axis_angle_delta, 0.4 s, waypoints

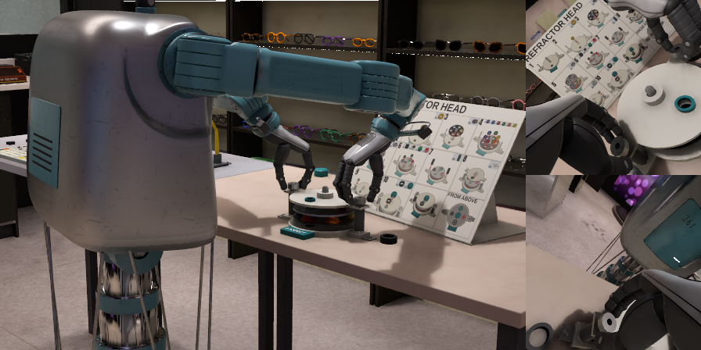R 460 -157 947, 0 1 -100, -98 21 0, 32, tips 15 23 124, 24 70 125, 7 69 125. L 418 32 945, 0 0 -100, -99 13 0, 30, tips 15 -24 124, 24 -69 126, 6 -69 125. Base. Camera -569 -1442 1340, 51 83 -21, 85 -52 0

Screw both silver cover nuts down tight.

right position: 0.0 -0.1 0.0; rotation: -0.03 -0.01 1.00 27.1; gripper: 2.1; thumb: 0.0 0.5 0.0; index: 0.0 -0.5 0.0; middle: 0.0 -0.6 0.0
left position: -0.1 0.0 0.0; rotation: 0.02 0.00 1.00 26.6; gripper: 1.8; thumb: 0.1 -0.8 -0.1; index: 0.0 0.7 -0.1; middle: 0.0 0.6 -0.1
base: 0.0 0.0 0.0
